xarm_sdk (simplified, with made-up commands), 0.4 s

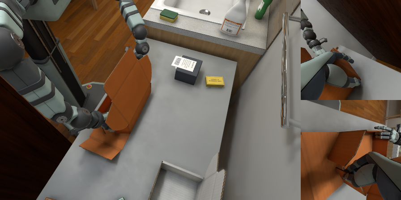R 399 -427 44, 48 -23 -85, -1 96 -27, 0, tips 12 33 104, 17 43 105, 3 44 105, -11 42 101. L 373 -154 20, -23 -24 -94, 43 84 -32, 26, tips 8 -22 106, 23 -76 104, 3 -45 96, -11 -41 92. Base. Camera 593 -722 773, -7 53 -84, 99 13 0
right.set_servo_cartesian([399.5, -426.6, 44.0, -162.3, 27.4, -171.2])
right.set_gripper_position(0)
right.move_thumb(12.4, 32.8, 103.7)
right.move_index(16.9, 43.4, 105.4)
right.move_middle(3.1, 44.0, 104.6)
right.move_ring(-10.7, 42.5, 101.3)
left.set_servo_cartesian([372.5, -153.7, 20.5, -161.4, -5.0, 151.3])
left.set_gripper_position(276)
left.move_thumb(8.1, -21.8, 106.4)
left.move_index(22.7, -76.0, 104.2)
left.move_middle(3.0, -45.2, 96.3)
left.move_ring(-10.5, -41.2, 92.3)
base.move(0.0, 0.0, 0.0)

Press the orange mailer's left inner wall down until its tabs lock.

right.set_servo_cartesian([400.0, -428.5, 41.4, -162.1, 27.2, -171.3])
right.move_thumb(16.0, 59.6, 89.8)
right.move_index(16.3, 26.0, 96.5)
right.move_middle(3.4, 40.7, 103.2)
right.move_ring(-9.7, 39.5, 99.3)
left.set_servo_cartesian([374.1, -153.2, 18.8, -162.3, -5.6, 151.6])
left.set_gripper_position(111)
left.move_thumb(8.1, -28.9, 105.4)
left.move_index(22.1, -76.2, 104.3)
left.move_middle(3.4, -46.0, 96.2)
left.move_ring(-10.2, -39.7, 91.3)
